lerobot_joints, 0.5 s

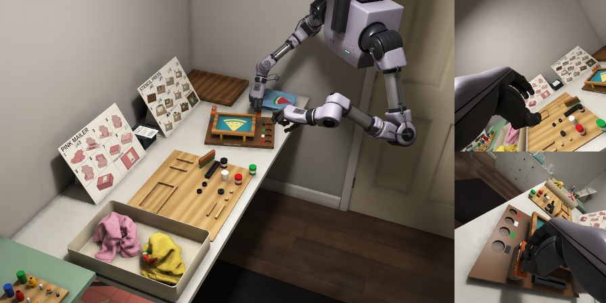R joints -36 49 99 86 -39 -69, 231 -433 102, -2 0 -100, 65 76 -1, 22, tips 14 28 124, 22 65 125, 5 65 125, -12 43 56, -28 40 51. L joints -9 31 136 64 -57 -25, 434 181 411, 34 -41 -84, -54 65 -54, 40, tips 15 -19 124, 23 -74 126, 5 -74 125, -11 -40 66, -27 -38 59. Torso joints 763. Base. Camera 1238 1596 1450, -30 -75 -59, -93 37 1
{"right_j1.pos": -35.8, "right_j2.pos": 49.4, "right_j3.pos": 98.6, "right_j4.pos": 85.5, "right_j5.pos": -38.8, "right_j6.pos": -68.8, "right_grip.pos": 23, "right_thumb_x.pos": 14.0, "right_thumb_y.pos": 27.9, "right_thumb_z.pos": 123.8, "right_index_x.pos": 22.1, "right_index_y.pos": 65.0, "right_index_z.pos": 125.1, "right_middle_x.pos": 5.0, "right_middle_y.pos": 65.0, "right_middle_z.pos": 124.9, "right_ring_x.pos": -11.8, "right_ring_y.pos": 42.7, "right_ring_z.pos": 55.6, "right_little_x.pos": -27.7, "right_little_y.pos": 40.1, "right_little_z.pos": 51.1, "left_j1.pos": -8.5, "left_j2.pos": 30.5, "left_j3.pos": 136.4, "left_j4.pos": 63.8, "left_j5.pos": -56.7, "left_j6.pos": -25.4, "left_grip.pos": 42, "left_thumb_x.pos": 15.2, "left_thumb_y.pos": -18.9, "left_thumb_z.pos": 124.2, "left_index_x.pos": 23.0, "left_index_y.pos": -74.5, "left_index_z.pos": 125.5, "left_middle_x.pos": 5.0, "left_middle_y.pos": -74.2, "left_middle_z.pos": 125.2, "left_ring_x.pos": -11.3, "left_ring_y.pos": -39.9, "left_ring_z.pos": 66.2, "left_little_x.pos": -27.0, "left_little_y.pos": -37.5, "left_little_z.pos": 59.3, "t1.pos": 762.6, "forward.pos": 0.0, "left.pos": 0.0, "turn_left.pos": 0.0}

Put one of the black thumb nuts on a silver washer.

{"right_j1.pos": -43.1, "right_j2.pos": 34.5, "right_j3.pos": 103.1, "right_j4.pos": 22.9, "right_j5.pos": -21.1, "right_j6.pos": 9.4, "right_grip.pos": 7, "right_thumb_x.pos": 16.1, "right_thumb_y.pos": 39.9, "right_thumb_z.pos": 120.9, "right_index_x.pos": 22.0, "right_index_y.pos": 57.3, "right_index_z.pos": 123.2, "right_middle_x.pos": 5.0, "right_middle_y.pos": 60.0, "right_middle_z.pos": 123.0, "right_ring_x.pos": -11.6, "right_ring_y.pos": 42.7, "right_ring_z.pos": 55.5, "right_little_x.pos": -27.4, "right_little_y.pos": 39.9, "right_little_z.pos": 51.5, "left_j1.pos": -8.5, "left_j2.pos": 30.3, "left_j3.pos": 136.4, "left_j4.pos": 63.6, "left_j5.pos": -56.9, "left_j6.pos": -25.5, "left_grip.pos": 42, "left_thumb_x.pos": 15.2, "left_thumb_y.pos": -19.7, "left_thumb_z.pos": 124.5, "left_index_x.pos": 23.4, "left_index_y.pos": -73.8, "left_index_z.pos": 125.6, "left_middle_x.pos": 5.0, "left_middle_y.pos": -74.0, "left_middle_z.pos": 125.2, "left_ring_x.pos": -11.5, "left_ring_y.pos": -40.2, "left_ring_z.pos": 66.0, "left_little_x.pos": -27.3, "left_little_y.pos": -37.7, "left_little_z.pos": 59.0, "t1.pos": 762.7, "forward.pos": 0.0, "left.pos": 0.0, "turn_left.pos": 0.0}
